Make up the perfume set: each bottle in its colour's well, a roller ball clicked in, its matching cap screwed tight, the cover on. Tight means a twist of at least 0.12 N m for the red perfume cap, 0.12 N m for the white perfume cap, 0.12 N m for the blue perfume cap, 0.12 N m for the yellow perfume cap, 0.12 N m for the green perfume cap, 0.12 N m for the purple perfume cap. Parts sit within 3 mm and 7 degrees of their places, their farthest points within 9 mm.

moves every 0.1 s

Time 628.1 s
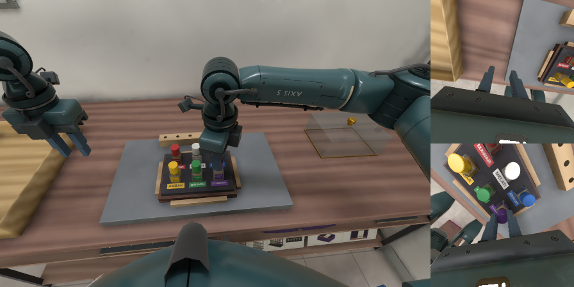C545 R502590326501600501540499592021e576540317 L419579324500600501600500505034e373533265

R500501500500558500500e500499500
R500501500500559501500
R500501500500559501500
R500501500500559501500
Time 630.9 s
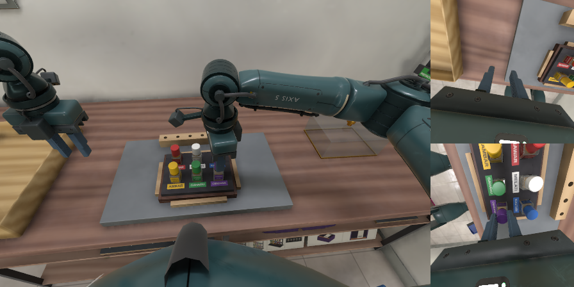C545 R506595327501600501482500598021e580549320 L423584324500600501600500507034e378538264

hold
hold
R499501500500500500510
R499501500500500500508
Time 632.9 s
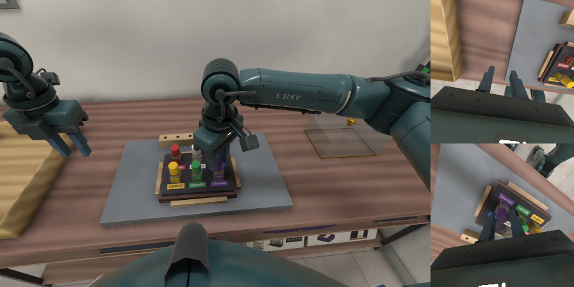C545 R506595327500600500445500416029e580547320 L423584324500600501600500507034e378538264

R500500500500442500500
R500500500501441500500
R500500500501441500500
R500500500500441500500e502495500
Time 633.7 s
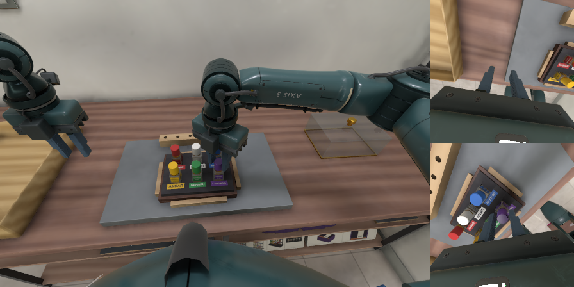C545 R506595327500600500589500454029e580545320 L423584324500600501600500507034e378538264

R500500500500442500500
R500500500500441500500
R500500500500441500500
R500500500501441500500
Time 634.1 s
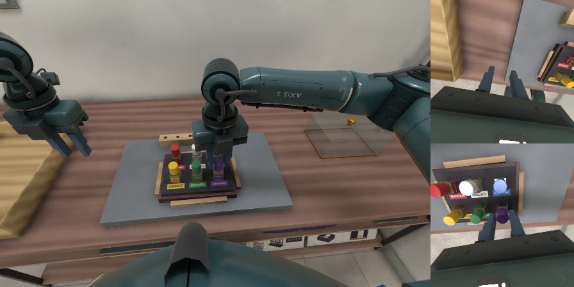C545 R506595327500600500594500535029e580545320 L423584324500600501600500507034e378538264

R500500500501441500500
R500500500500442500500
R500500500500446500500
R500500500500465500500
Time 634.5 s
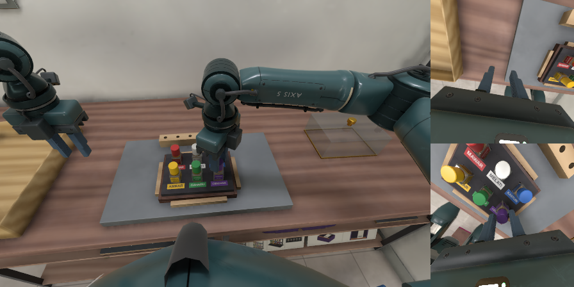C545 R506595327500600500539500592029e580545320 L423584324500600501600500507034e378538264

R500500500500485500500
hold
hold
R500500500500501500471
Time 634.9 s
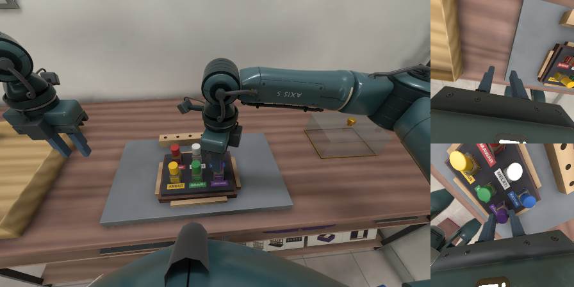C545 R506595327500600500526500597029e580545320 L423584324500600501600500507034e378538264

hold
hold
hold
R500500500500503500500
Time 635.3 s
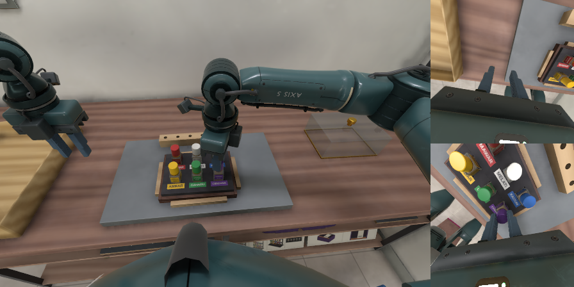C545 R506595327500600500527500596021e580545320 L423584324500600501600500507034e378538264

R500501500500523500500
R500502500500544499500
R500502500500556499500e501499500
R500502500500558500500
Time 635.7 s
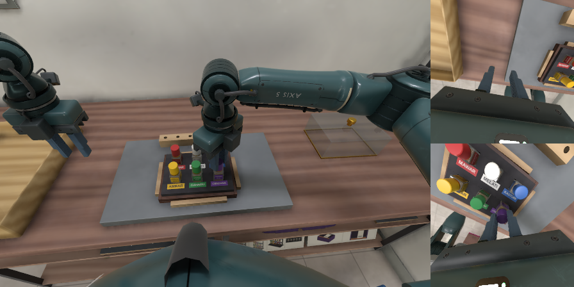C545 R506595327501600500571499571021e580545320 L423584324500600501600500507034e378538264

R500502499500559500500
R500502499500559500500
R500502499499559500500
R500502499499559501500
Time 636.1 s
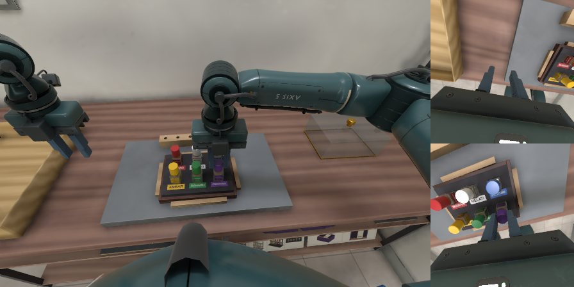C545 R506596327501600501600499495021e580546320 L423585324500600501600500507034e378538264

R500502499500559501500
R500502499499558500500
R499502500499558500500e501501500
R499502500500558501500
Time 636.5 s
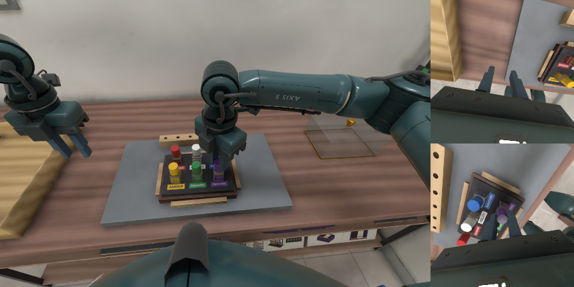C545 R506596327501600500563500422021e580546320 L423585324500600501600500507034e378538264

R499502500500559501500
R499502500500559501500
R499502500500558501500
R499502500500558501500
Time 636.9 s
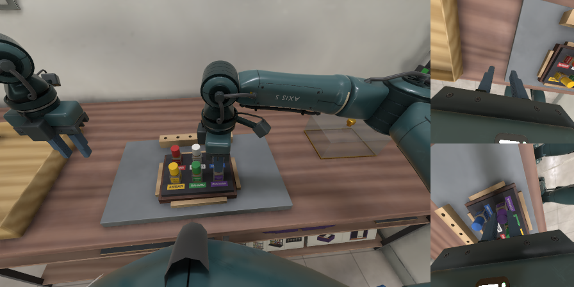C545 R506596327501600500485501401021e580547320 L423585324500600501600500507034e378538264

R499502500500559501500
R499502500500559501500e500500500
R499502500500558501500
R499502500500559501500
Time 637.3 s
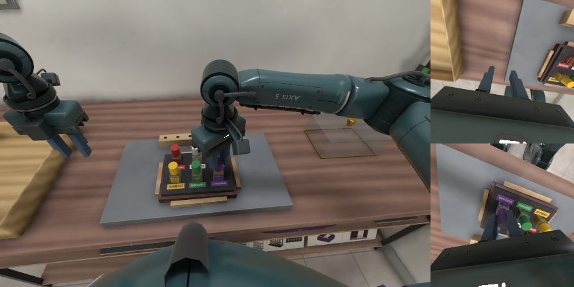C545 R506596327501600500416501445021e580547320 L423584324499600501600500507034e378538264

R499502501501559501500
R499502501501559501500
R500502501500559500500
R500502501500559500500
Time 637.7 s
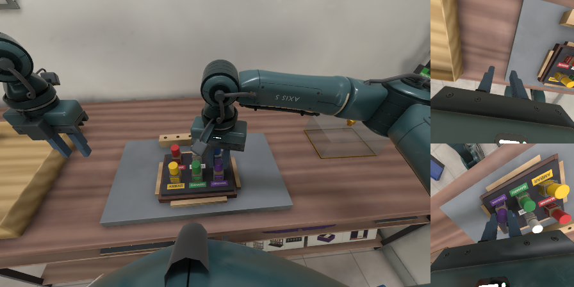C545 R506596327501600500403501525021e580548320 L423584324500600501600500507034e378538264

R500501501501559500500
R500501500501559500500
R500501501500559500500
R500501501500555500500
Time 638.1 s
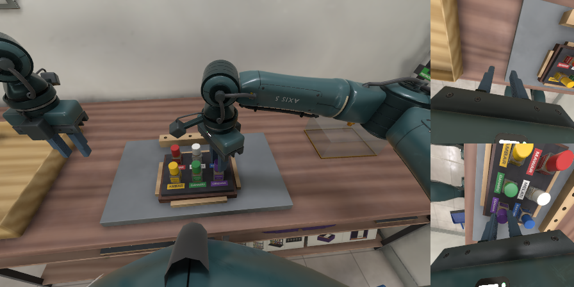C545 R506596327500600500454500589021e580550320 L423584324500600501600500507034e378538264

R500501501500535500500
R500501500501514500500
hold
hold
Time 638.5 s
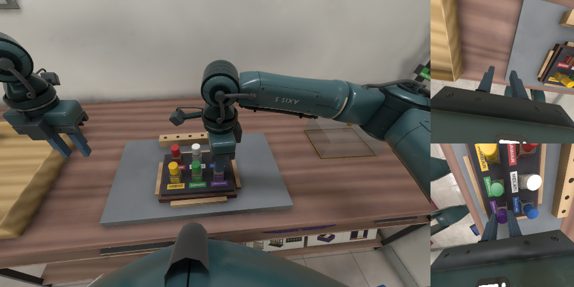C545 R506596327500600501484500599021e580550320 L423584324500600501600500507034e378538264

R500501501500500500510
R500501501500500500508
R500501500
hold
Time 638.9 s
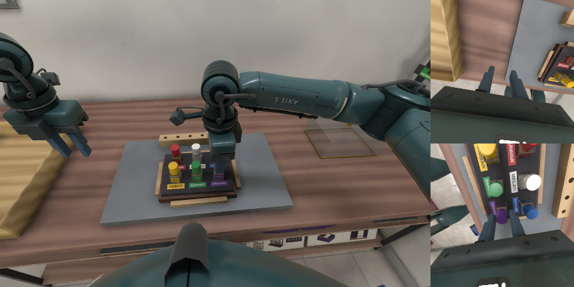C545 R506596327500600500485500599029e580550320 L423584324500600501600500507034e378538264

R500500500500496500500
R500499500500476500500
R500499500500455500500
R500499500500444500500
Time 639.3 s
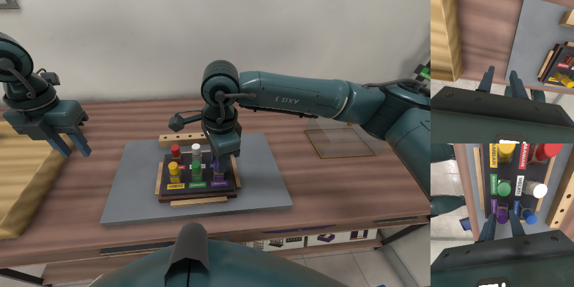C545 R506596327500600500454500589029e580550320 L423584324500600501600500507034e378538264

R500500500500442500500
R500500500500441500500
R500500500501441500500
R500500500501442500500
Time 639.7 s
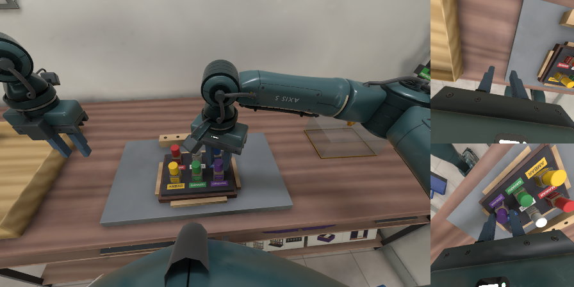C545 R506596327500600500403500526029e580549320 L423584324500600501600500507034e378538264

R500500500500442500500
R500500500500442500500
R500500500500441500500
R500500500500441500500e502495500
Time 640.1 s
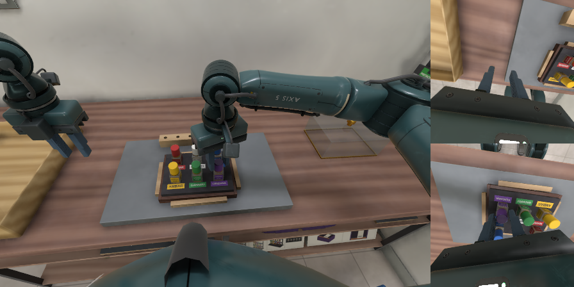C545 R506596327500600500416500446029e580548320 L423584324500600501600500507034e378538264

R500500500500441500500
R500500500500441500500
R500500500500441500500
R500500500501442500500
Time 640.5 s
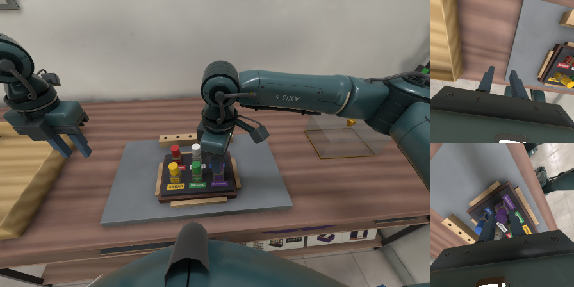C545 R506596327501600500484500401029e580547320 L423585324500600501600500507034e378538264

R500500500501442500500
R500500500500442500500
R500500500500441500500
R500500500500441500500
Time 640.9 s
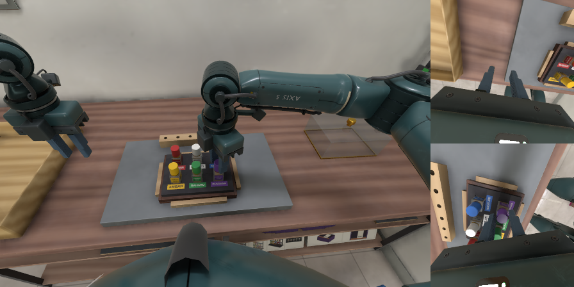C545 R506596327500600500562500422029e580546320 L423585324500600501600500507034e378538264

R500500500500441500500
R500500500500441499500
R500500500500442500500
R500500500500442500500
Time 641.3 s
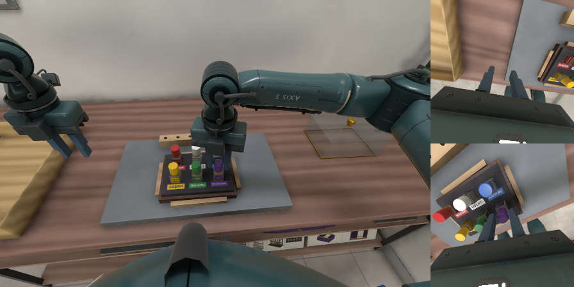C545 R506596327501600500600499494029e580546320 L423585324500600501600500507034e378538264

R500500500500441500500
R500500500500441500500
R500500500500441500500
R500500500501442500500
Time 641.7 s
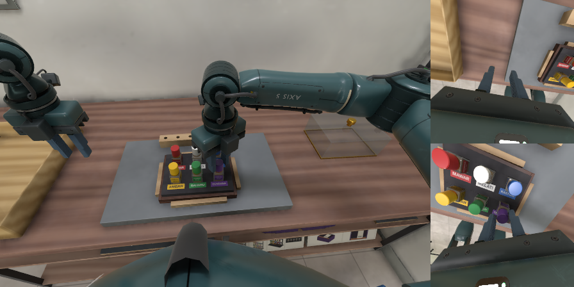C545 R506596327500600500571500570029e580546320 L423585324500600501600500507034e378538264

R500500500501446500500
R500500500500464500500
hold
hold
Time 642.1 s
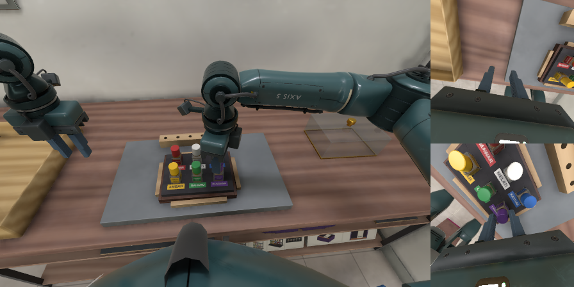C545 R506596327500600500526500596029e580545320 L423585324500600501600500507034e378538264

R500500500
R500500500500500500471
hold
hold
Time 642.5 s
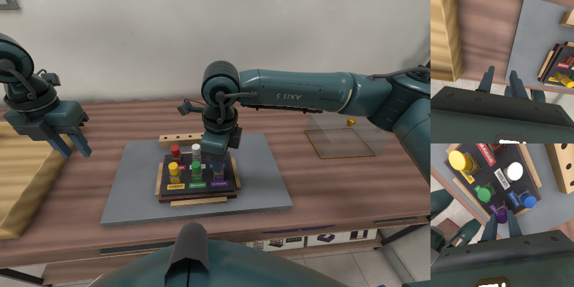C545 R506596327500600500526500596022e580545320 L423585324500600501600500507034e378538264

hold
R500500500500504500500
R500501500500523500500
R500502500500544500500
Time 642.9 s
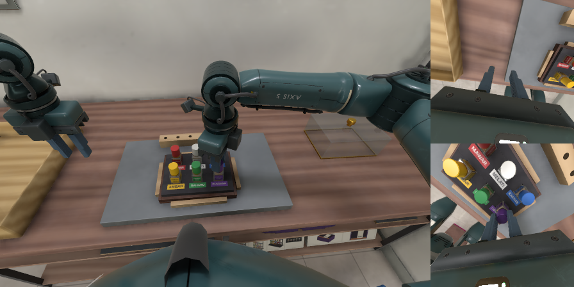C545 R506596327500600500546500589021e580545320 L423584324500600501600500507034e378538264

R500502500500556500500e501499500
R500502500500559500500
R500502500500559500500
R500502500500559500500
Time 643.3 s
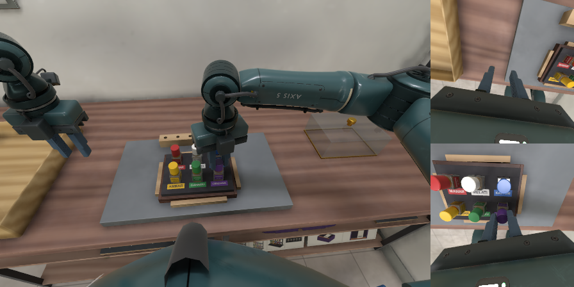C545 R506596327500600501597499526021e580545320 L423584324500600501600500507034e378538264

R500502500499559500500
R500502500499559500500
R500502499500558500500
R500502499500558500500
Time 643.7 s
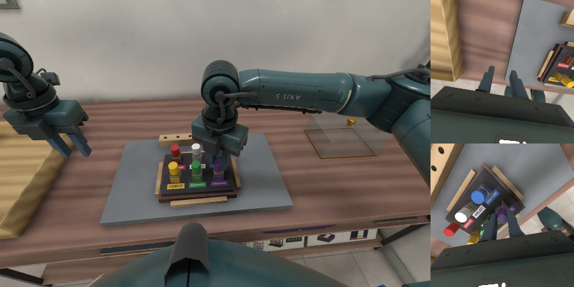C545 R506596327501600501584500446021e580546320 L423584324500600501600500507034e378538264

R500502499500559500500
R500502500499559500500
R499502500499559501500
R499502500500559501500
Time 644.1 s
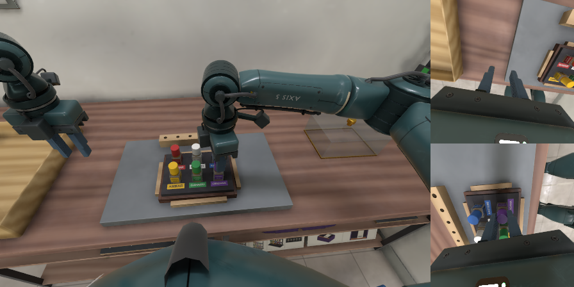C545 R506596327501600500516500401021e580547320 L423584324500600501600500507034e378538264

R499502499500559500500e500501500
R499502500500559500500
R499502500500559501500
R499501500500559501500
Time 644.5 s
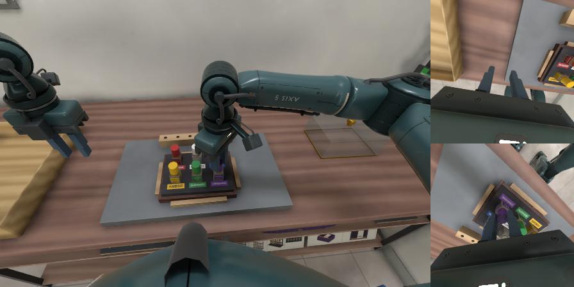C545 R506596327501600501437501422021e580547320 L423584324500600501600500507034e378538264

R499501500500559501500
R499501500500559501500
R500501500500559501500
R500501500500558501500
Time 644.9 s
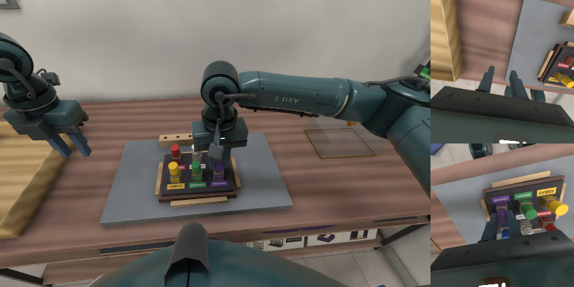C545 R506596327501600500401501484021e580549320 L423584324500600501600500507034e378538264

R499501500500558500500
R499501500500559500500e501500500
R500501500500559500500
R500501500500559501500
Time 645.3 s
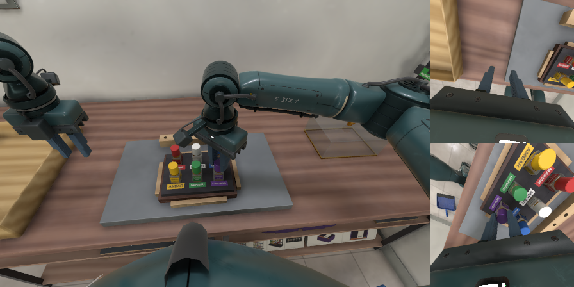C545 R506596327501600500429500570021e580549320 L423584324500600501600500507034e378538264

R500501501500559500500
R500501501500555500500
R500501500500535500500
R500501500501514500500
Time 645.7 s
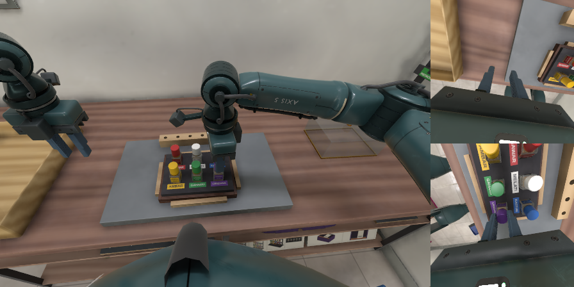C545 R506596327501600500483500599021e579551320 L423584324500600501600500507034e378538264

hold
R500501500500500500500
R500501501500500500510
R500501501500499500507
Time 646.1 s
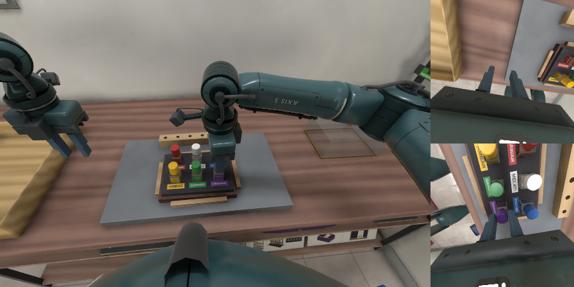C545 R506596327501600500485500599029e579551320 L423584324500600501600500507034e378538264

R500501500
hold
R500500500500496500500
R500499500500477500500
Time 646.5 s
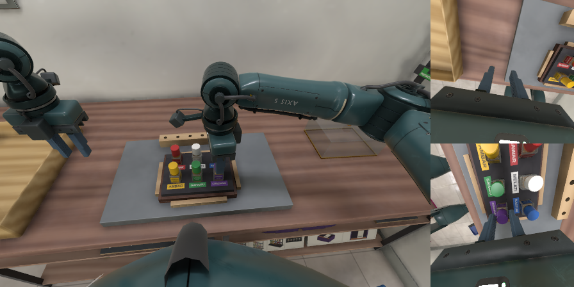C545 R506597327501600500479500598028e579551320 L423584324500600501600500507034e378538264

R500498500500456500500
R500499500500444500500
R500500500500442500500
R500500500500442500500
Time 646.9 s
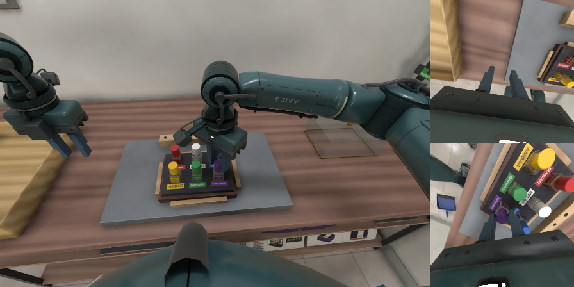C545 R506596327501600500416500554028e580550320 L423584324500600501600500507034e378538264

R500500500500442500500
R500500500500442500500
R500500500501445500500
R500500500501464500500
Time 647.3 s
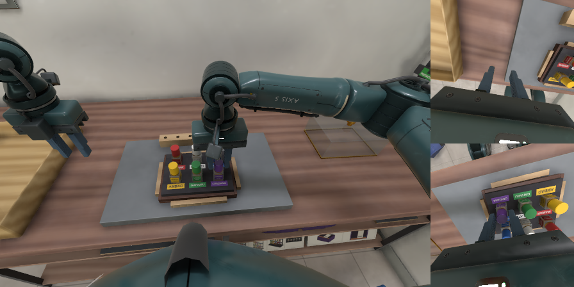C545 R506596327501600501402501480028e580549320 L423584324500600501600500507034e378538264

hold
hold
hold
R500500500500500500489
hold
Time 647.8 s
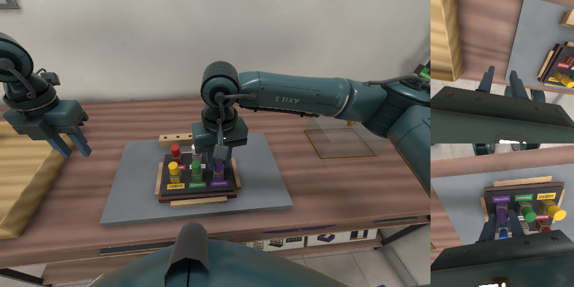C545 R506596327501600501403501474023e580549320 L423584324500600501600500507034e378538264

hold
hold
R500500500500510500500
R500501500499529500494
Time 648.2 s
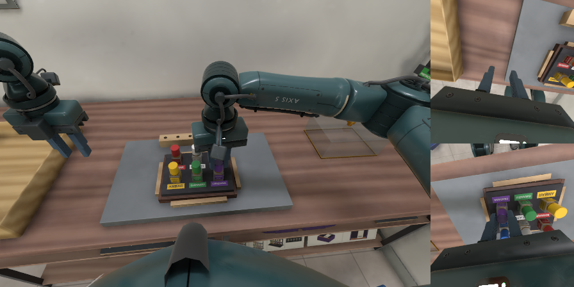C545 R506596327501600501401501484022e580549320 L423584324500600501600500507034e378538264

R500502500499543500500
R500502500500547500500
R500502500500547500500
R500502500500548500500e500500500
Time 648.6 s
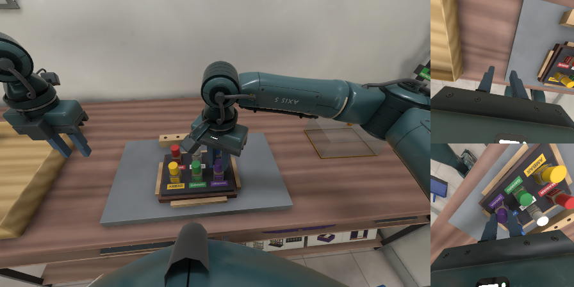C545 R506596327501600501412500548022e580550320 L423584324500600501600500507034e378538264

R500502500499547500500
R500502500500543500500
R500502500500536500500
R500502500500528501500
